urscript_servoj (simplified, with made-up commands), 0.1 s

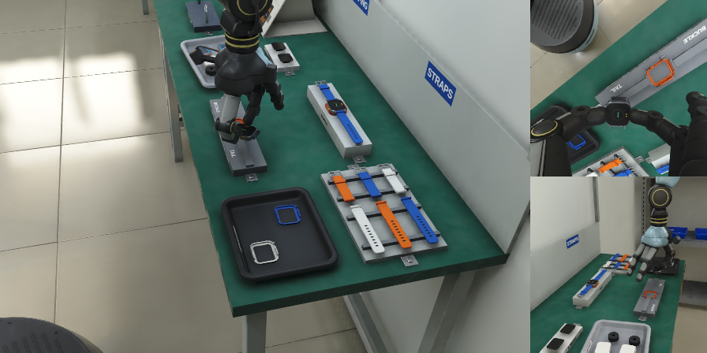R joints 6 45 -1 114 1 21 -40, 646 -66 82, 0 0 -100, 84 54 0, 30, tips 0 -28 158, 30 111 168, 0 25 161, -30 110 168. Torso joints 607. Camera 183 -830 712, 43 63 -64, 84 -55 2
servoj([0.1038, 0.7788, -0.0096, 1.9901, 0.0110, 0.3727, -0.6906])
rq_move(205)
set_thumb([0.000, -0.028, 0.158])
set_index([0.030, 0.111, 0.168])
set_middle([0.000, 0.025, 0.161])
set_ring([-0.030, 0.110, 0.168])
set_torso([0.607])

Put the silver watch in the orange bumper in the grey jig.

servoj([-0.0167, 0.7895, -0.0880, 1.9627, 0.1549, 0.3966, -0.4354])
rq_move(230)
set_thumb([0.000, -0.026, 0.157])
set_middle([0.000, 0.021, 0.159])
